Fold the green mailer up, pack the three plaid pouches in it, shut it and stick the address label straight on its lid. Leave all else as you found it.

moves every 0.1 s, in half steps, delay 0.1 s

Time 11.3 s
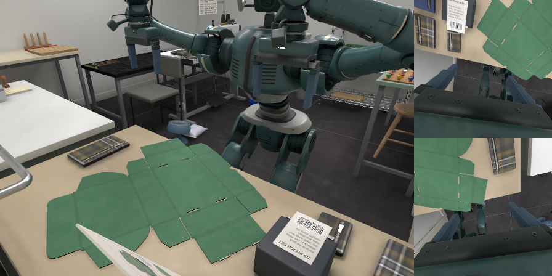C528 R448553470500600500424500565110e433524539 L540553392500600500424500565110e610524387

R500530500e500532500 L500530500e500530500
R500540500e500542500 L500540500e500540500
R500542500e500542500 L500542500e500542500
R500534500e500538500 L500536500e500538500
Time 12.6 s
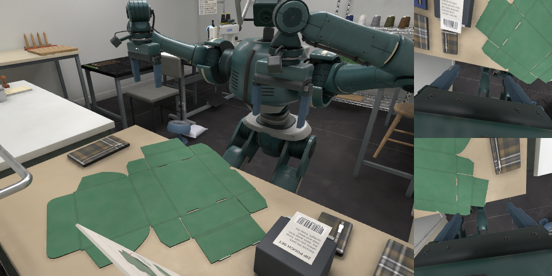C528 R449565469500600499425500566097e432535538 L538565392500600500425500566096e609535387

R530566458498516498460 L440564498502516502460
R532570454498516498460 L436570498504516503460
R533570452496516497460e497514461 L434572499504516503460
R535570452496516497460e499510460 L436570498501516504460e450520493
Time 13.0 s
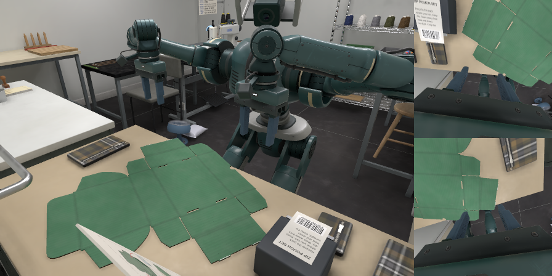C528 R455578460502600498432502574061e431539531 L526578391499600503432497574060e600539384

R535570452496516497460 L436568500501518504460
R533570452496518497460 L434570499504518503460
R531570452496518497466 L434572497504516503467
R532570454496516497500 L436572498501516504500
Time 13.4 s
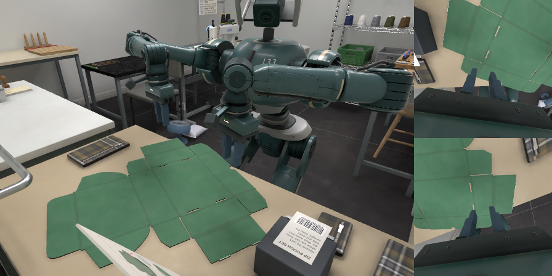C528 R463594449503600496442505581025e431542521 L512594391498600505443494582024e588545382

R532572456496514497500 L440572498501516504500
R525578463496512497500 L448578499502514502500
R516580474496510499500e504530470 L462582499502510502500
R510574485 L478576499
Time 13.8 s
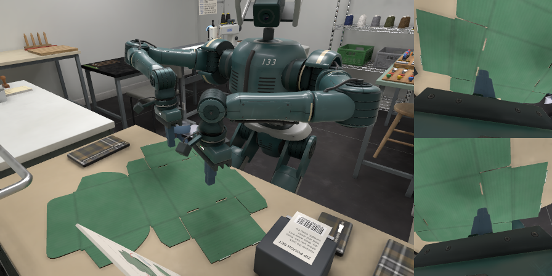C528 R469610440504600493452508587000e432549510 L499610391497600508453492588000e575553383

R505560495 L492564499500502502500
R502546500 L498548500
R500530500 L500532500
R500516500 L500514500
